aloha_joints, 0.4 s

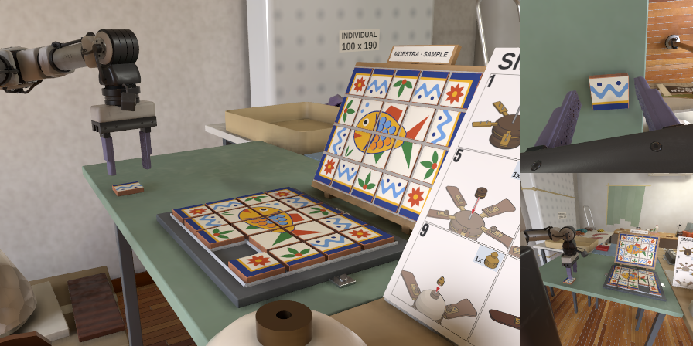R joints -63 88 84 141 -94 -95 14, 541 -41 58, -1 0 -100, -100 3 1, 60. Torso joints 614. Base. Camera 181 -928 285, 59 77 -26, 79 -62 -4
[-1.095, 1.531, 1.464, 2.462, -1.639, -1.667, 0.237, 0.55, 0.614, 0.000, 0.000, 0.000]

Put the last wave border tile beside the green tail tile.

[-1.177, 1.522, 1.481, 2.471, -1.613, -1.664, 0.465, 0.55, 0.612, 0.000, 0.000, 0.000]
